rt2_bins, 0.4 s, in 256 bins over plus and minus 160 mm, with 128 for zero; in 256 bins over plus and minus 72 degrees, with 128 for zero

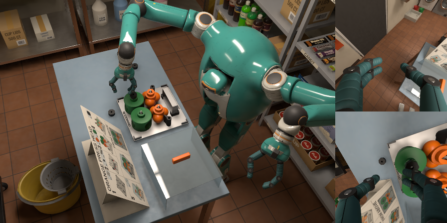R 493 -244 167, 17 -1 -99, -87 47 -15, 49, tips 0 -34 145, 12 33 147, -12 32 146. L 424 503 379, 64 20 -74, 31 -95 1, 39, tips 0 29 146, 12 -27 147, -12 -27 147. Base. Camera 984 696 1376, -39 -47 -79, -80 60 3

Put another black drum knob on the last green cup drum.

0 153 118 121 119 130 179 154 128 128 128 128 128 128 128 128 128 128 128 128 128 128 128 174 128 128 128 128 128 128 128 128 128 128 128 128
